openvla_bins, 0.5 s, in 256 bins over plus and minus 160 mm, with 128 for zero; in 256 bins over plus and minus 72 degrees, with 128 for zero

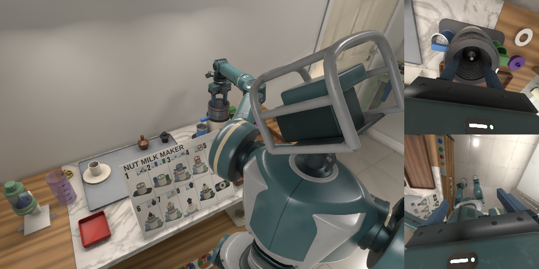R 531 -77 611, 0 79 62, 75 41 -52, 110. L 90 -164 1281, 0 79 61, 87 -31 39, 57. Base. Camera 1734, 0 -79 -62

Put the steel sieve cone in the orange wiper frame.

128 128 128 128 128 128 255 128 135 134 128 128 128 139 128 128 128
